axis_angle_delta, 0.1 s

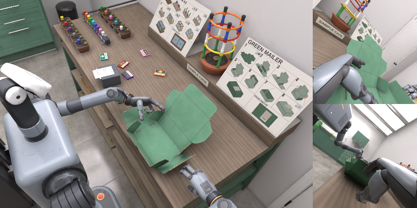R 479 -255 876, -1 62 -78, 0 78 62, 55, tips 17 11 123, 27 83 125, 6 83 124, -13 40 67. L 520 102 898, 0 -99 -17, -100 0 2, 96, tips 17 13 122, 29 -106 123, 6 -107 124, -13 -40 67. Base. Camera 144 -531 1819, 35 56 -75, 86 -51 2

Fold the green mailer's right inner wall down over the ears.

right thumb: 0.0 0.0 0.0; index: 0.0 0.0 0.0; ring: 0.0 0.0 0.0
left position: -0.3 0.0 -0.1; rotation: 0.05 0.58 0.82 0.6; thumb: 0.0 0.1 0.0; index: 0.0 -0.1 0.0; middle: 0.0 0.0 0.0; ring: 0.0 0.0 0.0
base: 0.0 0.0 0.0
